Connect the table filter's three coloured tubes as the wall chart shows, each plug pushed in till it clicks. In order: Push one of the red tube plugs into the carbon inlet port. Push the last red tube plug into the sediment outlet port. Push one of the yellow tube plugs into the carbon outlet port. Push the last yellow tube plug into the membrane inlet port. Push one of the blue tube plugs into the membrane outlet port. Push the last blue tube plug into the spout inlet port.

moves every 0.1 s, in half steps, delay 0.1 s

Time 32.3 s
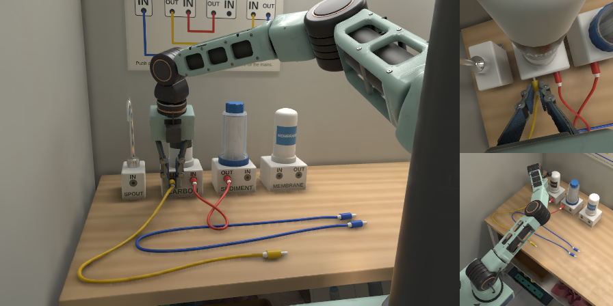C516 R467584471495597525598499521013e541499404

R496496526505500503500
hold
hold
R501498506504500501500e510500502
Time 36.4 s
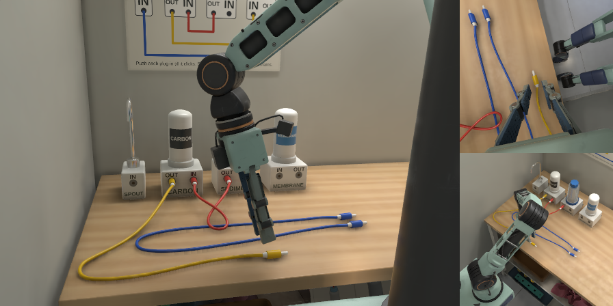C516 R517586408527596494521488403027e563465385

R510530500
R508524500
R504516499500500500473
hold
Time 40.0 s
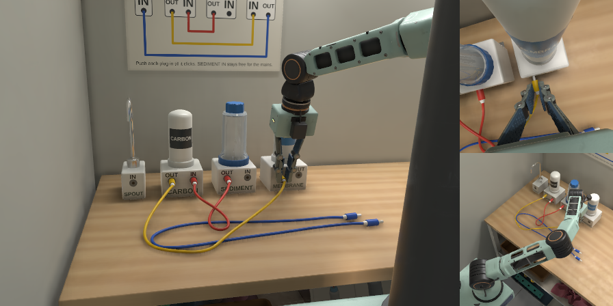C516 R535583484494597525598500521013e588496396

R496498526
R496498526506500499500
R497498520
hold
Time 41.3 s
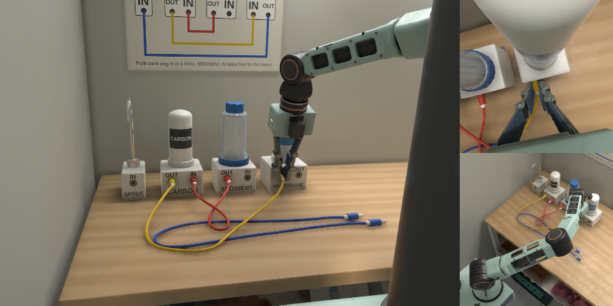C516 R535583486495596526598500521013e587495397

hold
hold
hold
hold
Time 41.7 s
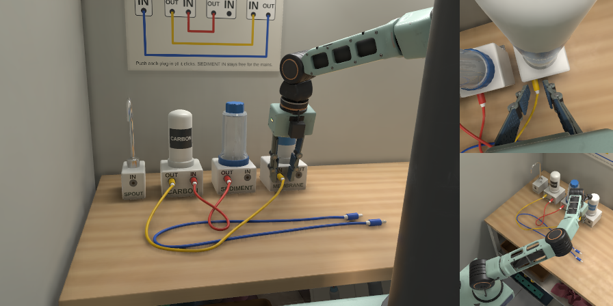C516 R535583485495597525598500521035e587495397

R504486493500504500500
R511460480500510500500e515472481
R524446463502526500500e523450466
R539452444506550501500e522428452
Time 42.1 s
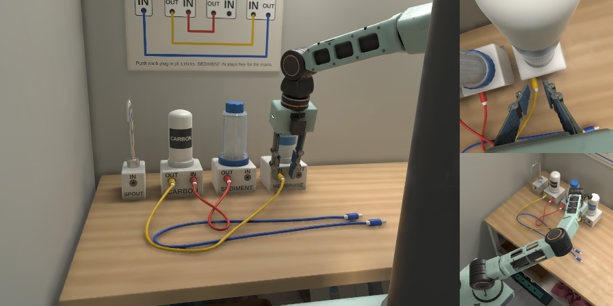C516 R537578482496596526599500515035e590489393

R550470432506566501500e516422444
R556484429504570501500e504430450
R559494428504572499500e495436453
R561502427504574499500e490446458
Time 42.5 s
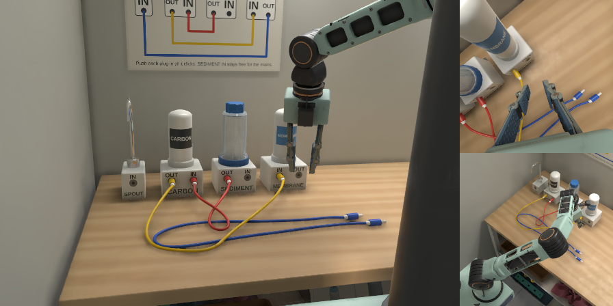C516 R548572467510595529594501466035e592473381

R561504427503574497500e486454466
R561506428503572497500e482462473
R562512431503572497500e484472480
R563520435501572496500e488484489
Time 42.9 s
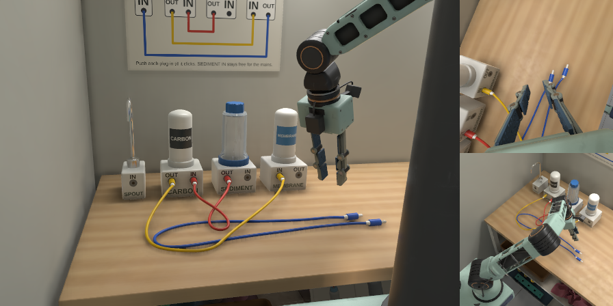C516 R561573451527594523562501422035e589464374

R556530448501564496500e491498504
R543540469501550496500e495514519
R526534488499532498500
R511516497499514498500
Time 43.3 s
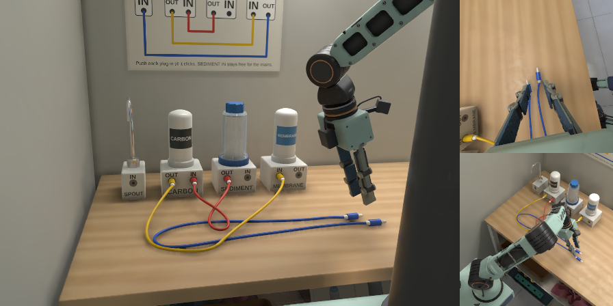C516 R572580442536593509523501403035e588465376

R500502498
R498500500500500500500
hold
R506512501500500502492
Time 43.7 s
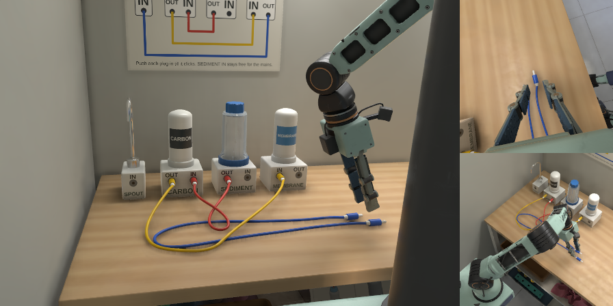C516 R573581441537592508520500402035e587465376

R516534504
R521546507
R517542506500498500500
R514532503e514522512
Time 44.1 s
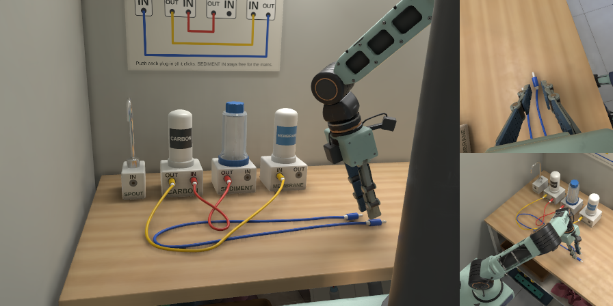C516 R576589442537593507520500402027e589470380

R512524503e513518507
R509516504500500502473
hold
hold
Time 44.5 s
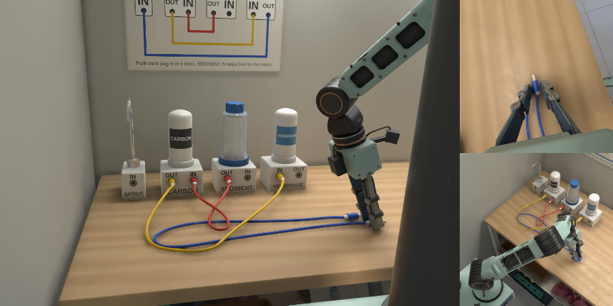C516 R578593443536593507520500402023e591472381

hold
hold
hold
R498486500500496500500
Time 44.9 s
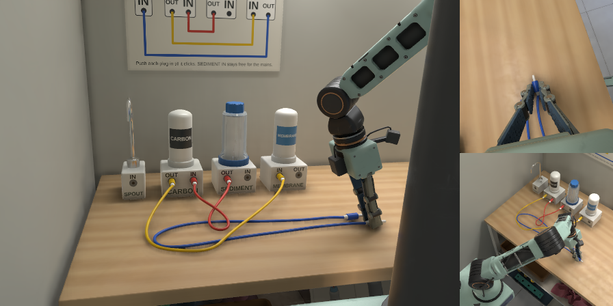C516 R578593443536593507520500402013e591472381

R495460503500488500500
R487440511500470500500
R474438522500446500500e505466464
R461452532499430498500e511478472
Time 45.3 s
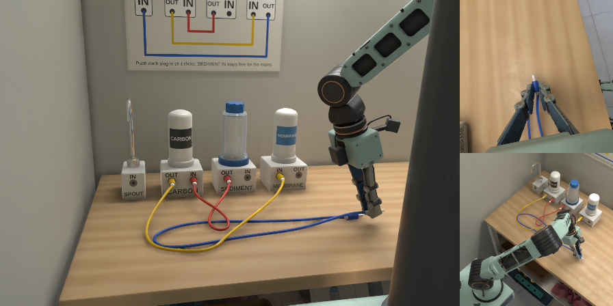C516 R576584445534593514536500407013e591466374

R450468543500426498500e512492484
R443484548500426500500e516508496
R440492551500424500500e519518505
R442500552500424500500e526528511
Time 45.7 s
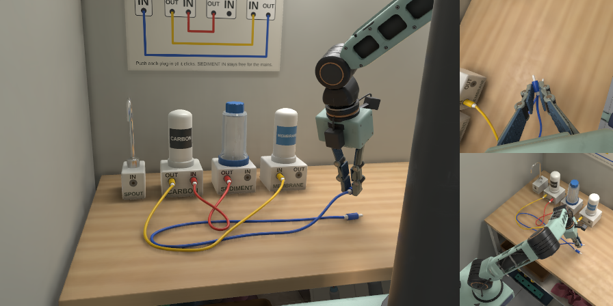C516 R565578454522593530581500441013e594467373

R443504554500424500500e531538518
R449510555500426500500e534550523
R455516557500426500500e535562527
R463522557502440500500e525566531
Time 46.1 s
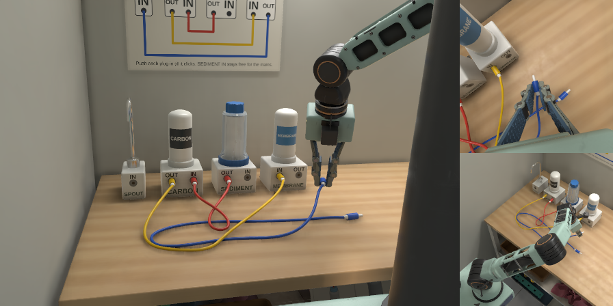C516 R553579466503593536600500494013e601478379

R474526553502464500500
R484522539500482500500
hold
R500500502502498500500
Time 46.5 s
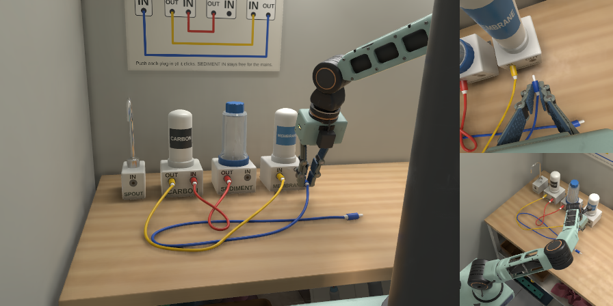C516 R548584476493593535598500519013e601487385

hold
hold
R503500519
R507500537498502500500
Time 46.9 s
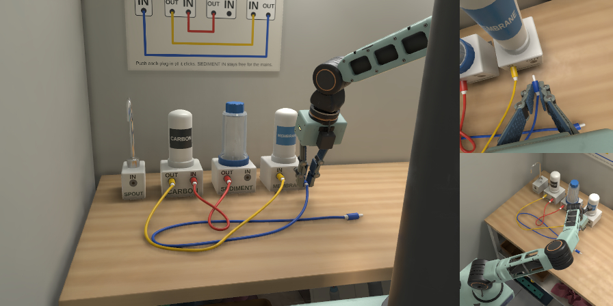C516 R548583477493593536598500520013e601487385

R505502538
R501500531
R496498526
R496498526
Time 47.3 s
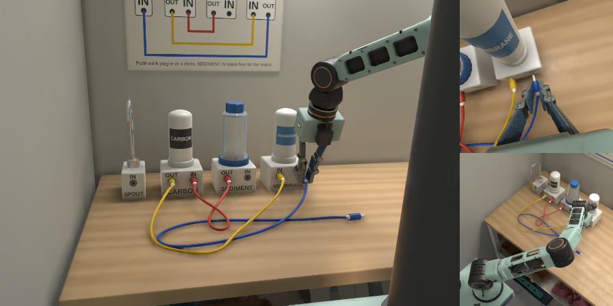C516 R549584484493593535598500519013e598491389

R496498526502500500500
R495496528504500499500
R496496526506500499500e496512509
R496496526e501510504
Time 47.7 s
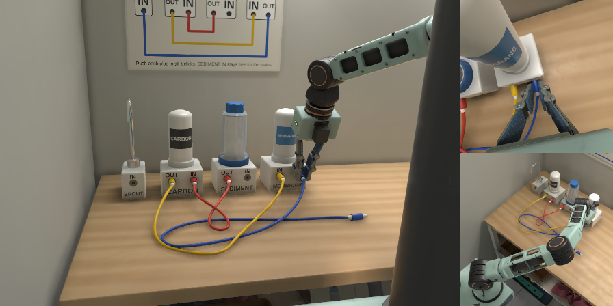C516 R548584488494594535598500519013e596494392

hold
hold
R500496508504500501500
R502498499502500500500
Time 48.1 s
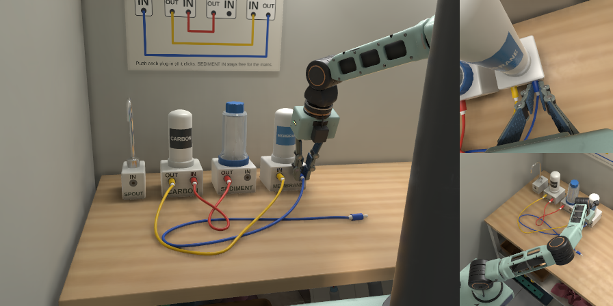C516 R548584488493594535598500519013e596494392

R503498497
hold
hold
R501498496500502500521
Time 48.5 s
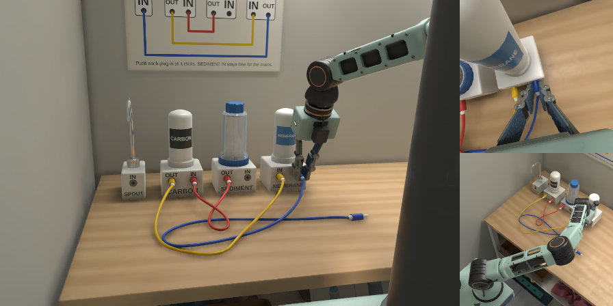C516 R548584488493593536598500519013e597493391

hold
hold
R500500500
hold
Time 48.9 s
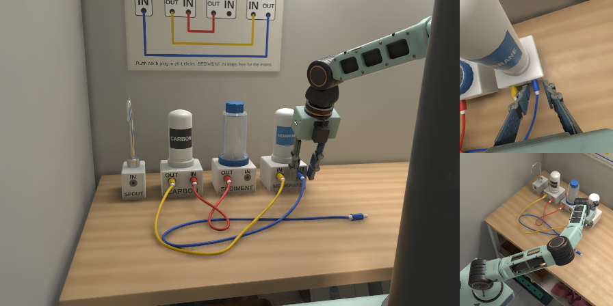C516 R548583488493593536598500519035e597493391

hold
R502488492500502500500
R504464476500508500500
R508452459504526501500
R513458448508550502500e487422460
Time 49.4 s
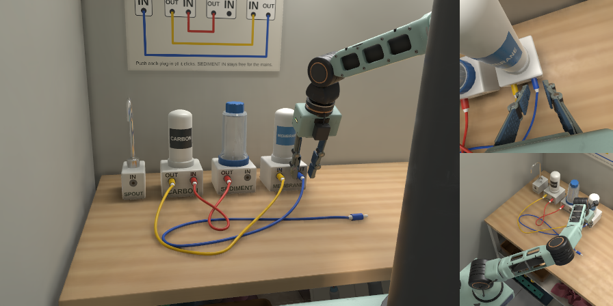C516 R549578485495593537599500513035e597485386

R515474440508564500500e472424464
R516484434509570498500e456428471
R516494434507570498500e449442479
R516500434507570498500e447456489
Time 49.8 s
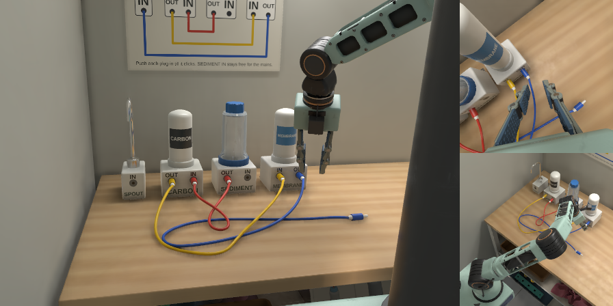C516 R552573471515590541594500466035e589469379

R519506433507572496500e449470498
R521510433505572495500e453484507
R522518435505570495500e457498516
R527524441504570493500e463510526
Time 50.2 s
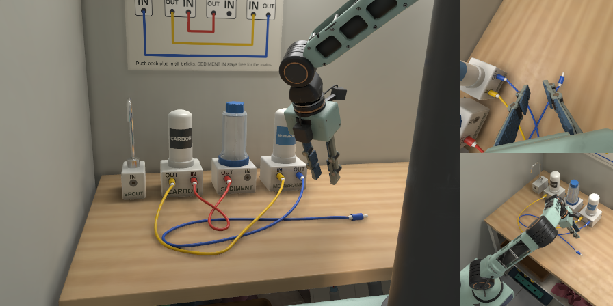C516 R557575456537587532564501423035e579465380

R528530453502564492500e471524534
R525536475501552494500e481534536
R519528490501534496500
R509514498
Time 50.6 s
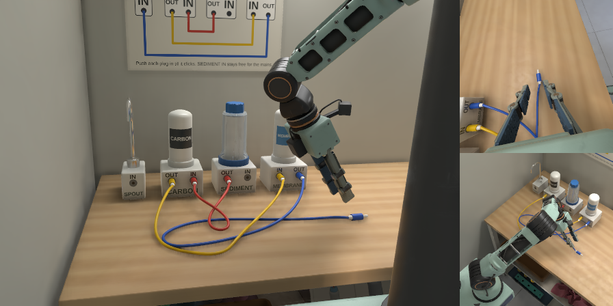C516 R562581448552584514525500403035e574470387

hold
R498500500500500500500
hold
hold
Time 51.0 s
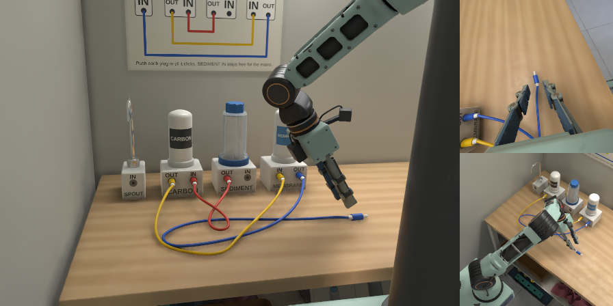C516 R563582448553584512522500402035e574471387

R516520504500498502492
R529540507
R531544508
R525534506500500502500
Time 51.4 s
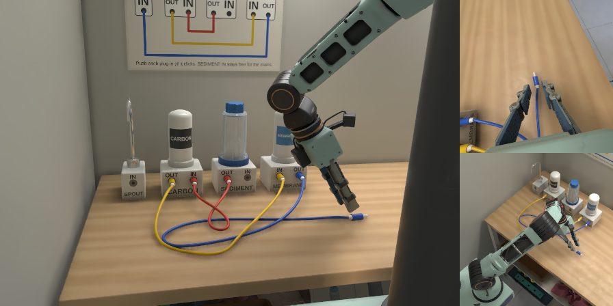C516 R567588448552585512523500403027e576474389

R519526505
R516520502500500500473e513514507
R506510501
hold
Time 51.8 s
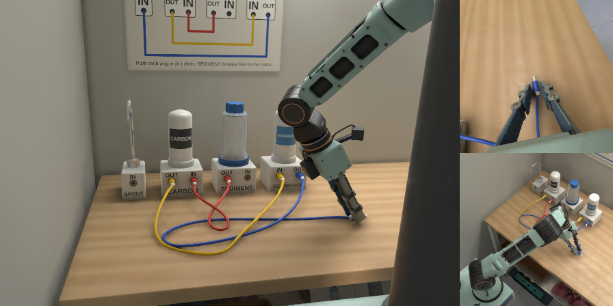C516 R571593449552585512523500403016e579476390

hold
R498494500500498500500
R494468501500494500500
R482438500500488500500
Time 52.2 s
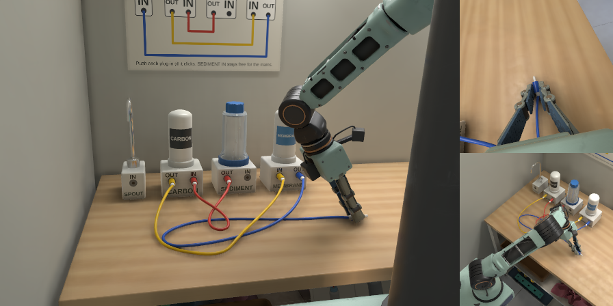C516 R570592449551585513524500403013e578474389

R447428497500476500500e487456468
R410438496498464500500e475462475
R387462497498460500500e463478491
R373484498500458500500e455492506
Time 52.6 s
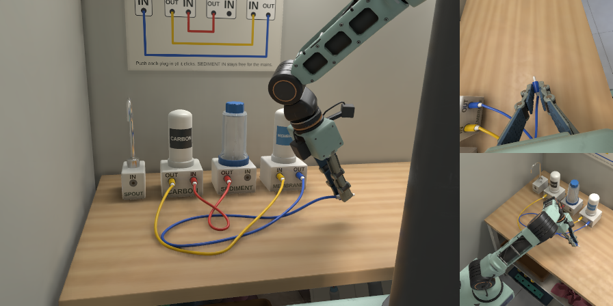C516 R556578449547585523544500410013e573466383

R373498498500458500500e455502514
R371500495500456500500e455506514
R369500495500456500500e455508514
R371500497500458502500e455510516
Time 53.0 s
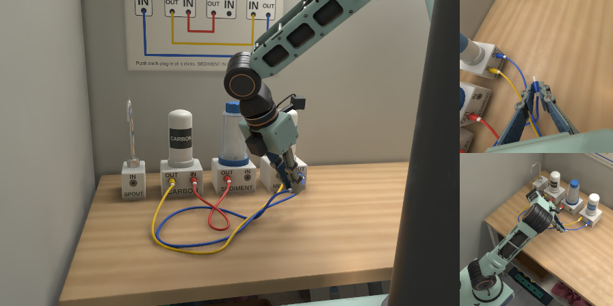C516 R528577448538585537570499429013e563467387

R373500498500458502500e455514516
R373500496500458502500e455516516
R371500495502456500500e453518515
R371500495502456500500e451520515
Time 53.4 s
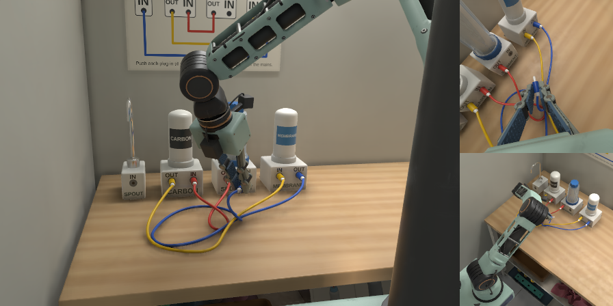C516 R500577447524585547589499455013e552471390

R373500496500458502500e453524513
R369500497500458502500e453526513
R369500497500456502500e452528513
R370502499501456502500e452532513
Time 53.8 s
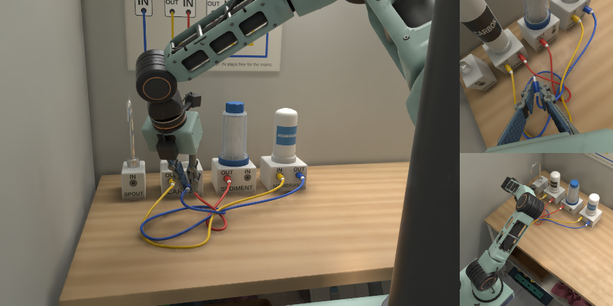C516 R472577447508585552599499486013e541477393

R378510511501458502500e453542515
R389520526500462502500e454550518
R422526541500474502500e467550519
R460528544501486502500e482540514
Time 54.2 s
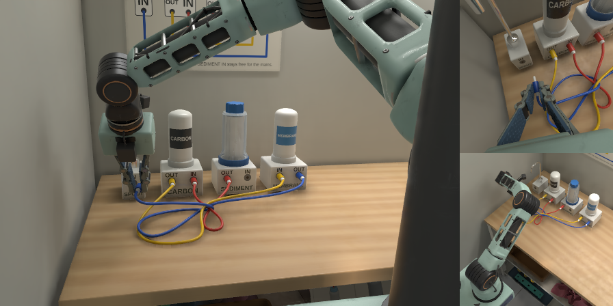C516 R447580450493586551599499515013e530487397

R485518529e498522508
R496504509501498502500
R500498500
hold
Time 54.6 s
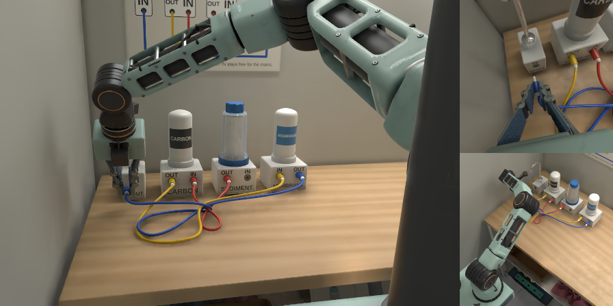C516 R443583455490585552598500520013e530490398

hold
hold
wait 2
R506502516
R511504530502498500500
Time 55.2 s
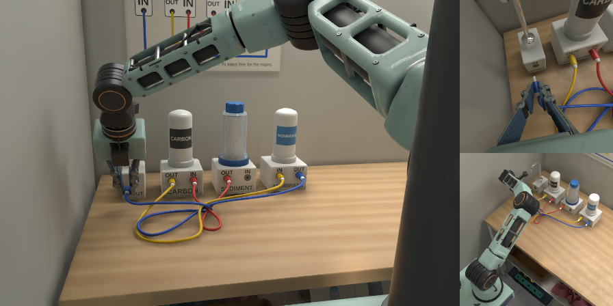C516 R444583457490585552598500519013e530491398

R510504533
R504502528
R498500524
R496498526502500500500
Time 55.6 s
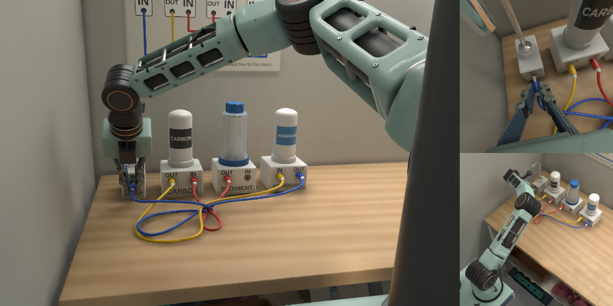C516 R445584463489585552598500520013e530493399

R494498525
R495496528504500501500
R496496526
R496496524506500501500
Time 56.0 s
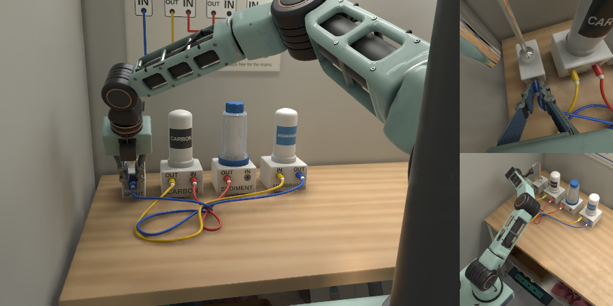C516 R444584466489585552598500521013e529495400

R495496519
hold
hold
R499498506503500503500
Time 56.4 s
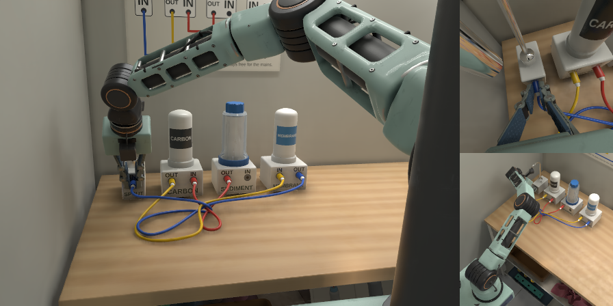C516 R444584467490585552598499520013e528495400

R500500498501500502500e508498502
R501500496e505502503
hold
hold
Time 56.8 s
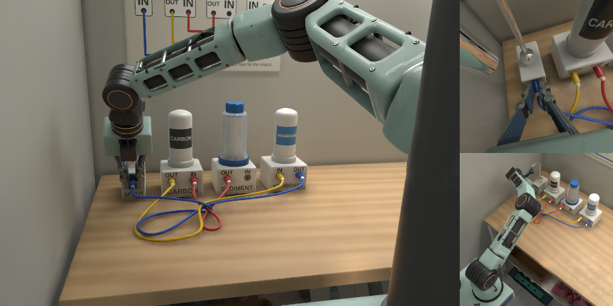C516 R444584467489584553598500520013e530495400

R501500496498500500521
hold
hold
hold
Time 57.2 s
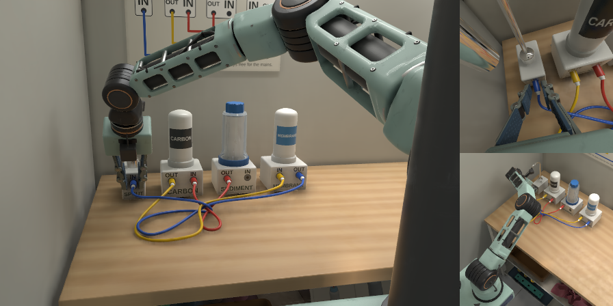C516 R444584466489585552598500521035e530495400

hold
hold
R502486490
R505460472
R511436447498500500500
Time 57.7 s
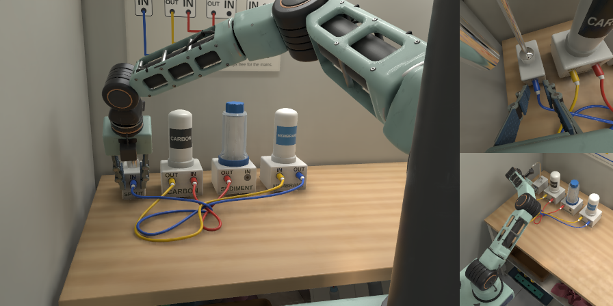C516 R445582464489585552598500521035e531491399

R517424424492502498500e528438478
R518422410486502497500e531440475
R520428404484502496500e528442470
R520432400486500497500e527442467
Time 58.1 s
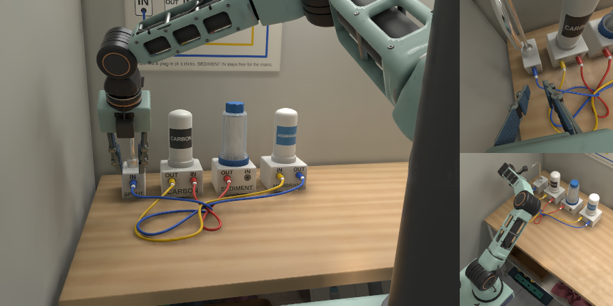C516 R448565448490588547598501520035e538477393

R519432398486500497500e525446467
R519438408486502497500e520454468
R515452423489502495500e515466473
R510470451493500496500
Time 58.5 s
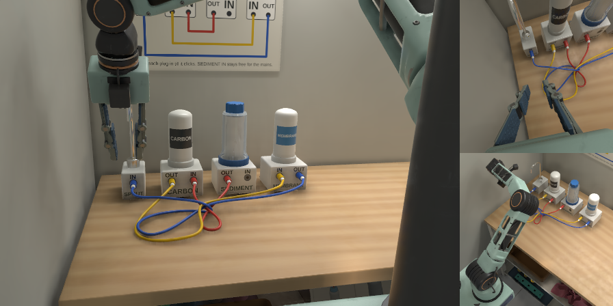C516 R452551427492591540598501519035e543466386

R503486478494500499500
hold
R500502500
hold
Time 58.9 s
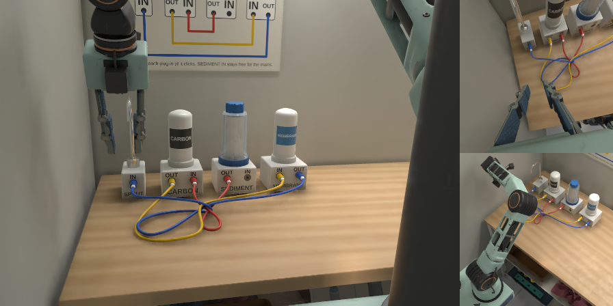C516 R453548422492593537598500520035e544465385

hold
hold
hold
hold
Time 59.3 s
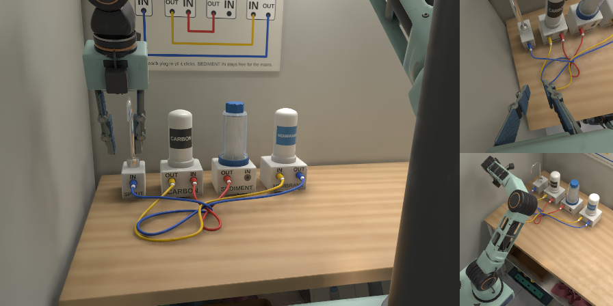C516 R453548422493593537598500519035e544466385

hold
hold
hold
hold
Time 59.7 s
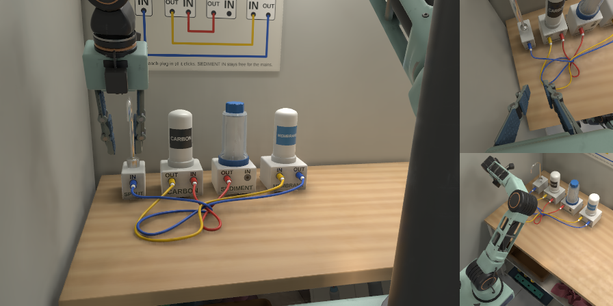C516 R453548422493593537598500519035e544466385

done
